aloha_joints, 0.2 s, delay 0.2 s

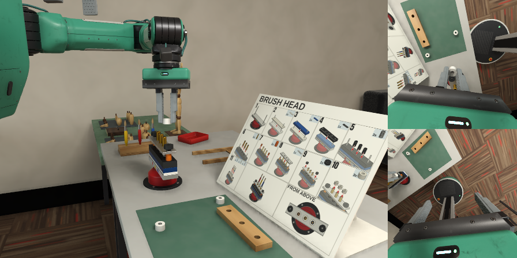R joints 98 38 -59 123 -63 115 -87, 396 -153 453, 0 0 -100, 0 -100 0, 110. L joints 89 48 -90 122 91 -81 -20, 480 152 227, 0 -14 -99, -100 7 -1, 20. Torso joints 686. Base. Camera 574 -592 381, -4 97 -24, 100 4 -1
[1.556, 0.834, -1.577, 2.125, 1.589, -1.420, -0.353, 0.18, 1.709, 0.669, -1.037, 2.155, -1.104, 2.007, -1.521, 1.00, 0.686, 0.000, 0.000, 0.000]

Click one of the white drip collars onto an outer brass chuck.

[1.558, 1.156, -1.568, 2.241, 1.623, -1.364, -0.327, 0.00, 1.710, 0.669, -1.037, 2.154, -1.104, 2.008, -1.521, 1.00, 0.685, 0.000, 0.000, 0.000]
